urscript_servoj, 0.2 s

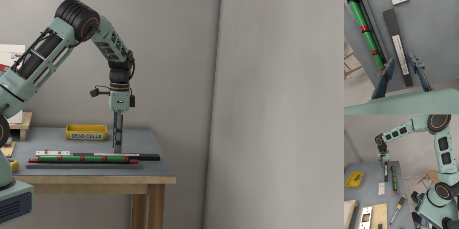R joints 30 37 43 92 -28 62 -114, 555 -2 52, 0 0 -100, 72 69 0, 48. Torso joints 222. Base. Camera -875 -1145 566, 82 53 -22, 56 -83 6
servoj([0.5261, 0.6494, 0.7496, 1.6016, -0.4825, 1.0876, -1.9817])
rq_move(166)
set_torso([0.222])
set_base([0.000, 0.000, 0.0000])

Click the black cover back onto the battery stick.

servoj([0.5226, 0.6625, 0.7401, 1.6136, -0.4931, 1.0642, -1.9761])
